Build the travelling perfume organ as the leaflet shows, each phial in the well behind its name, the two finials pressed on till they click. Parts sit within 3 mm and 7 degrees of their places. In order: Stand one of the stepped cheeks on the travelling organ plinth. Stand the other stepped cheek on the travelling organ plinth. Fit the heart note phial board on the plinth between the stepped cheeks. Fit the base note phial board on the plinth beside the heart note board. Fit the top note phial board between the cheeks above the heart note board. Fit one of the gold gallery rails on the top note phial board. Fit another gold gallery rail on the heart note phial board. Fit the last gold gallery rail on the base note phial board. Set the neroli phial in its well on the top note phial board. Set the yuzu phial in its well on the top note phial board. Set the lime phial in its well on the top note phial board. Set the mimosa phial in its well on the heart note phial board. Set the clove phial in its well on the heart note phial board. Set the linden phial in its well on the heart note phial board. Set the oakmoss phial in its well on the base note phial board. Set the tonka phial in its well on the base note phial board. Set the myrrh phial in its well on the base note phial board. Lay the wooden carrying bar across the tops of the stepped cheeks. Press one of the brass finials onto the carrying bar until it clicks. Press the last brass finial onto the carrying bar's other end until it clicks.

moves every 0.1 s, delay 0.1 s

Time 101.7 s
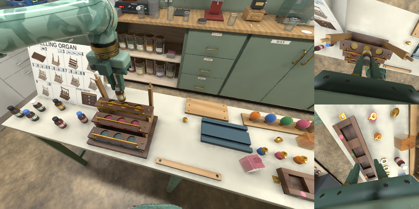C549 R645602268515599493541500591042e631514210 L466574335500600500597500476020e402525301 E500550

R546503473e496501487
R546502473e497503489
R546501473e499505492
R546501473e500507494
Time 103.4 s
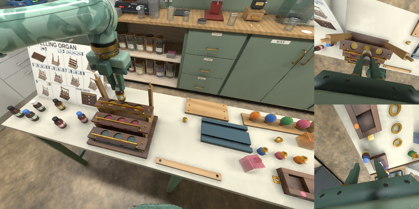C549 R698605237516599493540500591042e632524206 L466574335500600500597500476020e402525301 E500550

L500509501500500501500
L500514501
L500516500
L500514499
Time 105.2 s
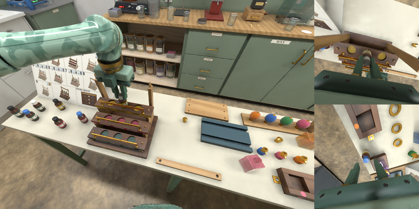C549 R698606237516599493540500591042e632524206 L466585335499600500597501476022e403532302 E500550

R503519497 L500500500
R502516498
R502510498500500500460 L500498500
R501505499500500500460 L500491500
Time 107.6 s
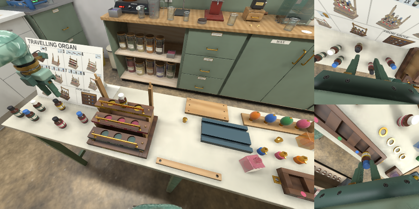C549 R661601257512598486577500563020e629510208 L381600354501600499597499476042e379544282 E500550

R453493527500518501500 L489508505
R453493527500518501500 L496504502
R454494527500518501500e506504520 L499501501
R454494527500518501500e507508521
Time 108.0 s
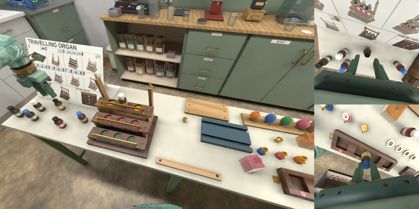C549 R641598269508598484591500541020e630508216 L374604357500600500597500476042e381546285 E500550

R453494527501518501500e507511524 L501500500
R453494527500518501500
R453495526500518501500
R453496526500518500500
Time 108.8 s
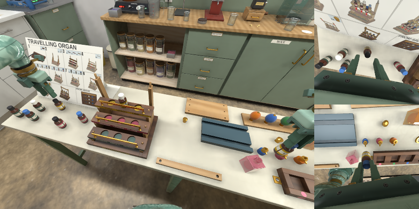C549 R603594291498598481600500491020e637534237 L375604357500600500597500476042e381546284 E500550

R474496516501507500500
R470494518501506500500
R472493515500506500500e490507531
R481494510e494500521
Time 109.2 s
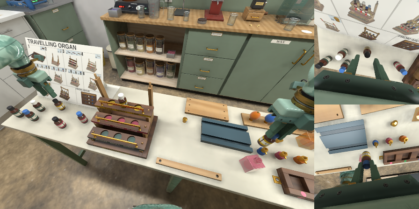C549 R591592298496598483598500480020e634554249 L375604357500600500597500476042e381546284 E500550

R490496505e497498510
R496498502e499498504
Re500497501
hold
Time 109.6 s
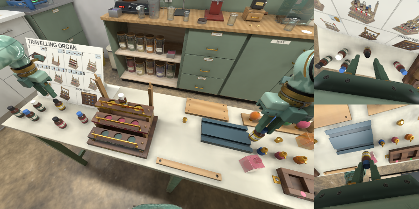C549 R586591301496598483597500477020e632554256 L374604357500600500597500476042e381546285 E500550

hold
hold
L501506499
L501513499
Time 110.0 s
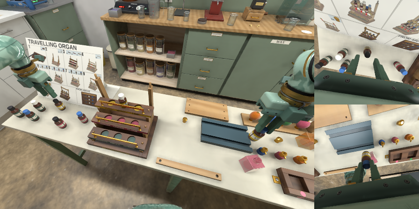C549 R586591301496598483597500477020e632554256 L375604357500600500597500476042e381546285 E500550

L501519499
L501522499
L501519500
L501512500
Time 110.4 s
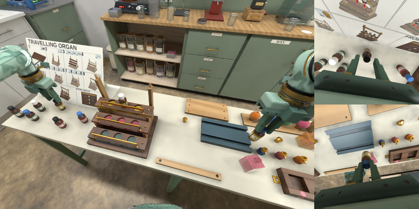C549 R586591301496598483597500477020e632554256 L375613357500600500597500476042e382550285 E500550

L500505499
hold
hold
L500499500500500500460
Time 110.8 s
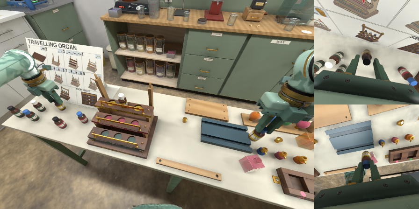C549 R586591301496598483597500477020e632554256 L375616357500600500597500476042e383551285 E500550

hold
hold
hold
hold
L502493499
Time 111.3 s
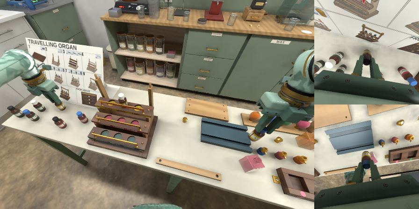C549 R586591301496598483597500477020e632554256 L375615357500600500597500476020e383551285 E500550

L505485498
L517478494
L530474490
L539473486
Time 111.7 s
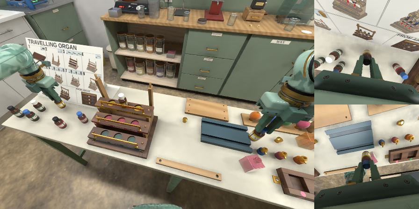C549 R586591301496598483597500477020e632554256 L380609355500600500597501476020e381549283 E500550

L544473485
L545473484
L544472483
L544472483
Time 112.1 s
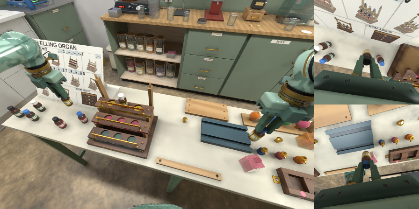C549 R586591301496598483597500477020e632554256 L399597349499600501597501476020e377544279 E500550

L544472483
L544471483
L544471483
L545472485
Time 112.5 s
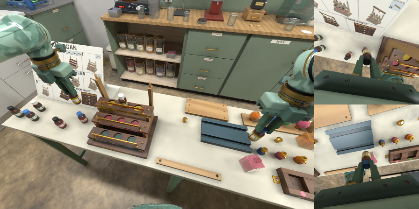C549 R586591301496598483597500477020e632554256 L417585341500600501597501476020e377539280 E500550

L547473488
L549477493
L549481498
L545488502
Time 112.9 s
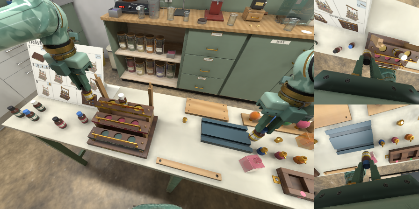C549 R586591301496598483597500477020e632554256 L437575337499600500597501476020e383531287 E500550

L538494504
L525500503
L513504502
L505504501
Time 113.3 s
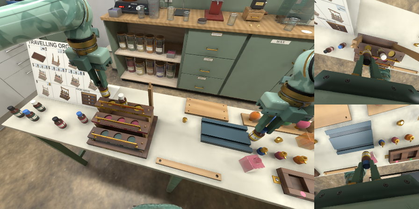C549 R586591301496598483597500477020e632554256 L451573338500600500597500476020e393527295 E500550

L501502500500500500500
hold
hold
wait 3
L500503499
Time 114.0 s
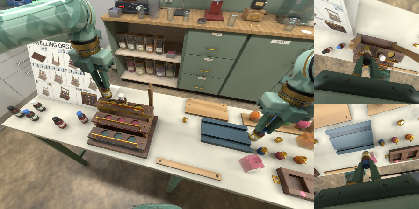C549 R586591301496598483597500477020e632554256 L452574339500600500597500476020e394528296 E500550

L500508499500500501500
L500514499
L500517499
L500515499
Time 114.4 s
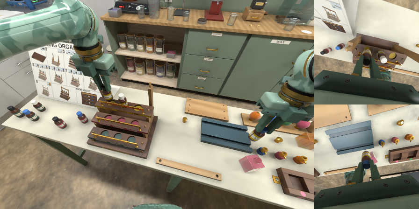C549 R586591301496598483597500477020e632553256 L452579339499600499597501476020e394530296 E500550

L500509500
L500505499
L500503499
L500504499
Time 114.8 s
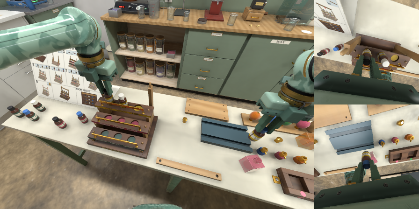C549 R586591301496598483597500477020e632554256 L452583338499600500597501476020e394533296 E500550

L499505500
L499505500
L500505499
L500503499
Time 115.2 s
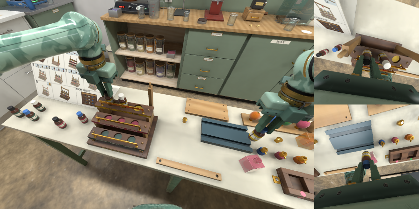C549 R586591301496598483597500477020e632554256 L452585339499600500597501476020e394534296 E500550

hold
hold
R493495502 L500500500500500500510
R483491504e496494516 L500500500500500500509
R468489508e490491529
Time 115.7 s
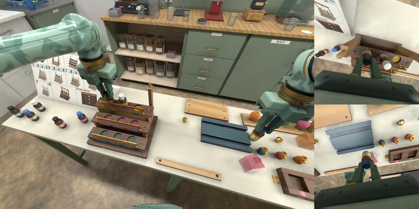C549 R585591302496598483597500476020e631554257 L452586339499600500597501476030e394535296 E500550

R455489512e483492539
R448490514e476491545
R446491513e472491545 L500499499
R446491511 L500492499
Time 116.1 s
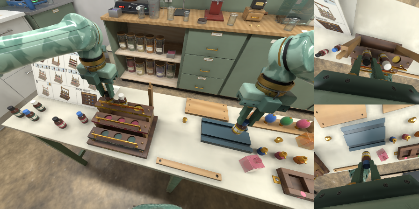C549 R567586307496598483597500477020e624550273 L452586339499600500597501476029e394535296 E500550

R445490510 L499485499500500500514
R444490508 L492483498
R444489505 L483485496
R443489503 L468492493
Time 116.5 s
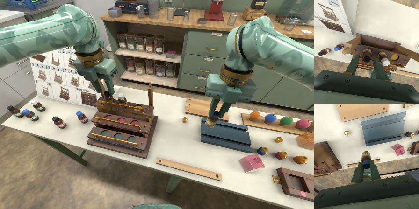C549 R544582312497598483597499477020e609545291 L451581338499600500597501476043e393532296 E500550

R444488503 L457500491
R444488505 L452511492
R444488508 L452519494500500499500
R445489512e448493516 L454525495
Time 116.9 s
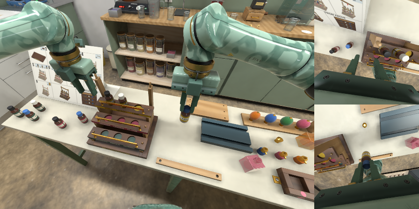C549 R520578314497598483597499476020e589539303 L434581336499600500597501476043e382533286 E500550

R446489516e446495512 L456527495
R448490520e446495508 L455525494
R450491524e445495504 L453522493
R455494523 L452519492
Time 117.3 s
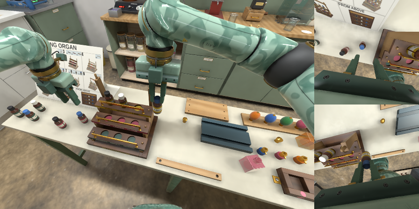C549 R497573321497598483597499476020e566535309 L414592334500600500597500476043e373539274 E500550

R463497520 L453516492
R476501514 L458514492
R487504508 L466514494
R494504503 L480512496
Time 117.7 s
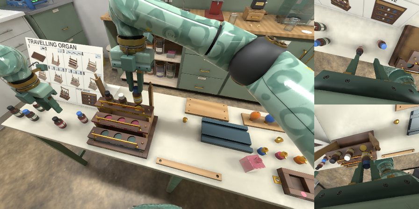C549 R483571329497598483597499476020e547533308 L396599331500600500597500476043e367542264 E500550

R498502501 L491509498
L497504499
L499501499
hold
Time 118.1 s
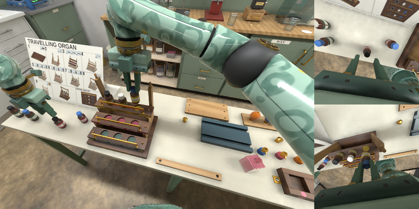C549 R480573331496599483597500476020e545534308 L388604330500600500597500476043e366543261 E500550

hold
L500500500
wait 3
R501504501
R501510502
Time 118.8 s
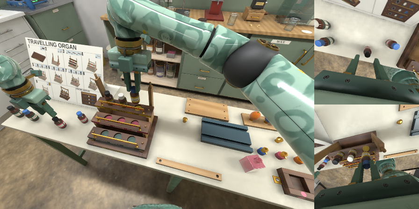C549 R480573331496599483597500476020e546534308 L388604330500600500597500476043e366543261 E500550

R501516502
R501518501
R500515499
R500510499
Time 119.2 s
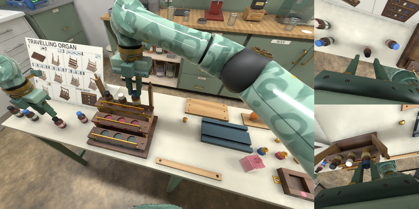C549 R481579332496598483597500476020e546539308 L388604330500600500597500476043e366543261 E500550

R501506500
R501504500
R500504500e500508499
R500505499e500508499
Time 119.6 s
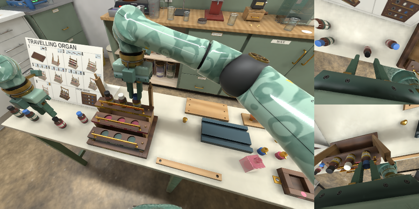C549 R481583332496598483597500476020e546541308 L388604330500600500597500476043e366543261 E500550

R500505499
R500504500
R500503499
R500501499
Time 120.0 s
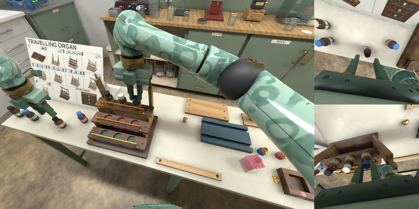C549 R481585332496599483597500476020e546544308 L388604330500600500597500476043e366543261 E500550

R500500499500500501500
hold
hold
R500501499500500500510 L501506499
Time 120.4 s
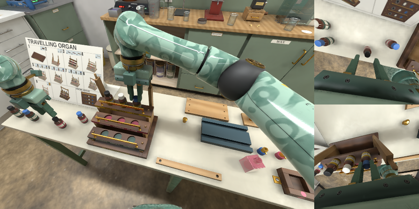C549 R481585332495599484597501476020e546544308 L388604330500600500597500476043e366543261 E500550

R500501499500500500509 L502514500
L502520500
R500499500 L501522500
L501518499
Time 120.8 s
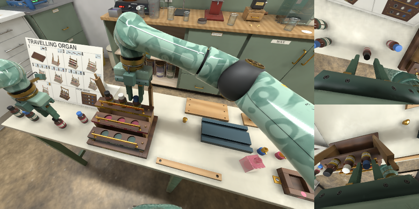C549 R481586331496599484597501476029e546544308 L389609330500600500597500476043e366545262 E500550

R500498500 L501512499501500500460
R501491501 L500506500501499500460
R502484500500500500514 L500502500500500500475
R505482494 L500501499500500500500
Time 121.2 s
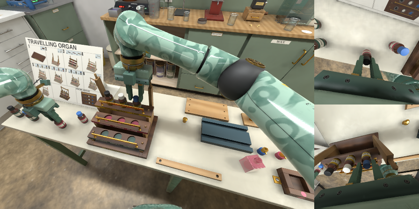C549 R481584332495599484597501476029e546543308 L389615330500600500597500476020e367546262 E500550

R511484488
R522490483
R533497481500500500500
R544503483501500499500e548506500
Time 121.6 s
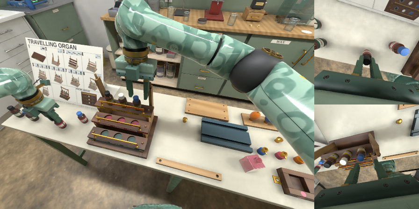C549 R486578327495599484597501476043e554539309 L389615330500600501597500476020e367546262 E500550

R551505486501500499500e553509496 L501500500
R554507488e555508492 L502493500
R555507489501500499500e554506488 L505484499
R556507489e552506484 L516473498
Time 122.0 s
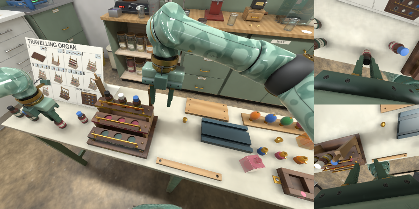C549 R506580321495599486597501476043e576541307 L389614330500600500597500476020e367546262 E500550

R556507490501500499500e551506480 L528466497
R556508491501500499500e549507476 L538465496
R556508491501500499500e547507472 L543467497
R556507491501500499500e546506468 L546471497
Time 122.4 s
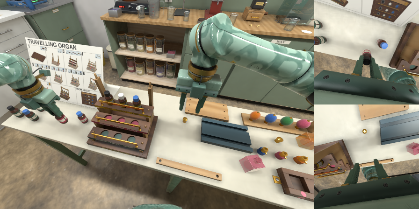C549 R530583316496599488597501476043e598545299 L400601329500600501597501476020e367543264 E500550

R556508491501500499500e542506465 L548475497
R556508492501500499500 L550477497
R556508492501500499500 L550479497
R555508492501500499500 L551481497
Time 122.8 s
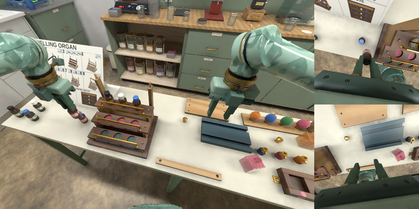C549 R553586313496599490597501476043e617547283 L420590327499600501597501476020e372539273 E500550

R555508492502500499500 L550482497
R555508492 L545486497
R555508492501500499500 L538491498
R555507492502500499500 L525498499
